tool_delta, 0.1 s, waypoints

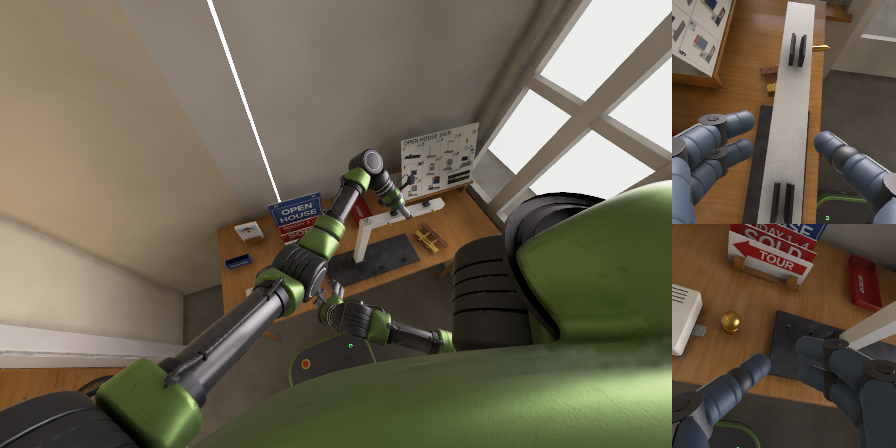R -31 788 223, -11 67 73, 79 -39 47, 20, tips 0 -19 146, 12 17 147, -12 18 147. L 234 624 457, 57 79 23, 37 0 -93, 44, tips 0 31 145, 12 -30 146, -12 -30 146. Base. Camera 1723, 0 85 53, 100 0 0

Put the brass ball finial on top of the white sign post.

R500500500500501501501t500500500i500500500m500500500 L501481466502499491505t500503500i500497500m500497500 B500500500
